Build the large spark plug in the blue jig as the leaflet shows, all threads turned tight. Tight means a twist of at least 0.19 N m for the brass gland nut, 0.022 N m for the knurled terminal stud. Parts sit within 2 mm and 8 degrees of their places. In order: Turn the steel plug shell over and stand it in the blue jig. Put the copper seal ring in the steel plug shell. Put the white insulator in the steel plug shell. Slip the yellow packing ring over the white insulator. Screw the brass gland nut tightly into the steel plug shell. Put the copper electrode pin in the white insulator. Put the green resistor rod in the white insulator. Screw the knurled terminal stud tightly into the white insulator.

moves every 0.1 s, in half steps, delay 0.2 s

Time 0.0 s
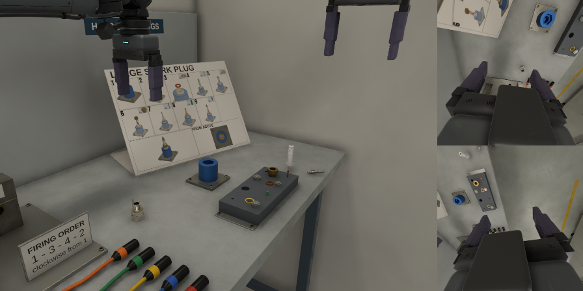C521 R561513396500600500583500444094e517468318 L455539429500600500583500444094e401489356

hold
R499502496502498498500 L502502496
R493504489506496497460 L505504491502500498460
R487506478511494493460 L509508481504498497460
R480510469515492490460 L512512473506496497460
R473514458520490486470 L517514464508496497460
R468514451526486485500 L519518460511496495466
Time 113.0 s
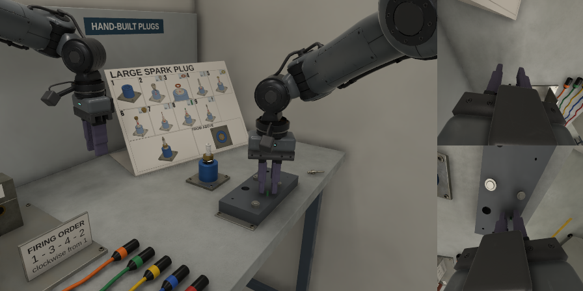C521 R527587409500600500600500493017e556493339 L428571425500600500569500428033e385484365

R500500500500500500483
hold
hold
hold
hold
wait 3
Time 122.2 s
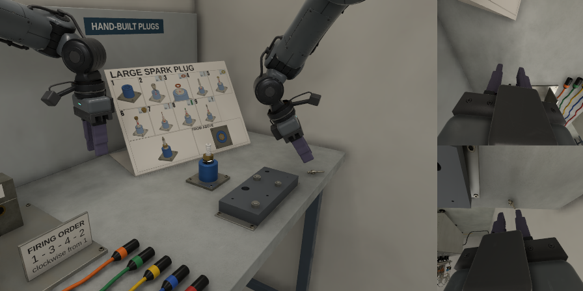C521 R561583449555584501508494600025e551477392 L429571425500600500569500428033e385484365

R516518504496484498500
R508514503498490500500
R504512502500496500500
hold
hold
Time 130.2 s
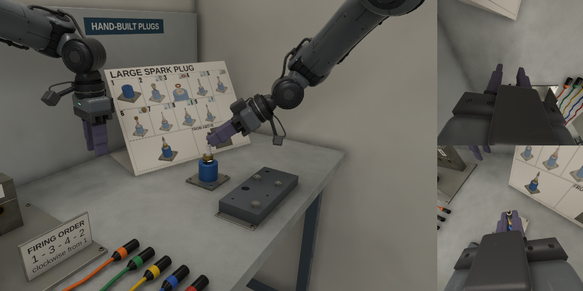C521 R494568438419558505506500600011e562481376 L428571425500600500569500428033e385484365

R500504500
hold
hold
R500500500500500500513
hold
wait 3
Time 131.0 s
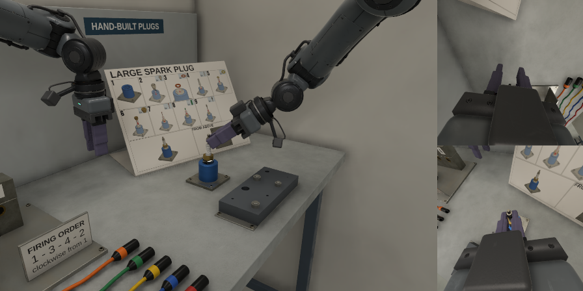C521 R494570438419558505506500600011e561481377 L428571425500600500569500428033e385484365

hold
hold
hold
R500500500499500496500
R500500500499500492500
R498500502500500484500
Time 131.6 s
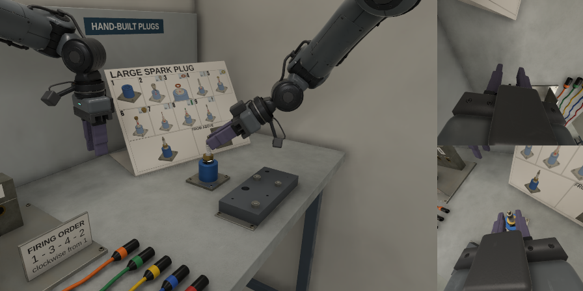C521 R494570438419559505506500600024e561481377 L428571425500600500569500428033e385484365

R498502500499500476500
R498502500498500469500
R498502500496500467500
R498500500496500465500
R498498502498500466500
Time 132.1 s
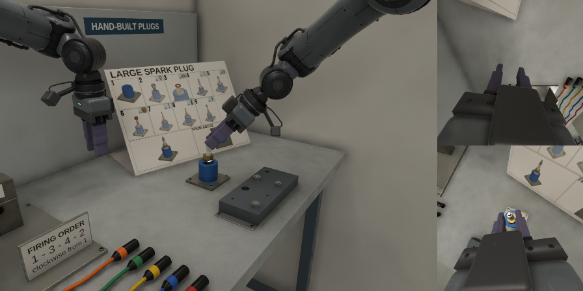C521 R493570438435576504506500600024e563480376 L428571425500600500569500428033e385484365

R498500500498500466500
R498500500499500464500
R498498500499500464500
R500498500496500465500
R500498500496500465500
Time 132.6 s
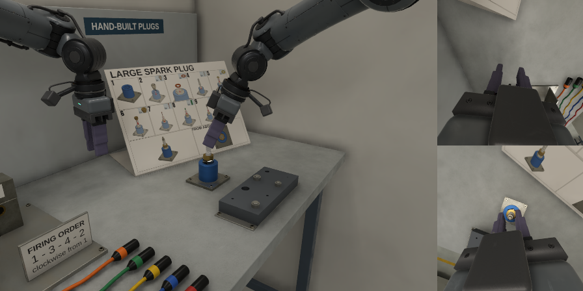C521 R493570438461592503507500600024e562480379 L428571425500600500569500428033e385484365

R500498500498500466500
R500496500498500467500
R500496500497500473500
R500496500498498482500
R500498500500498488500
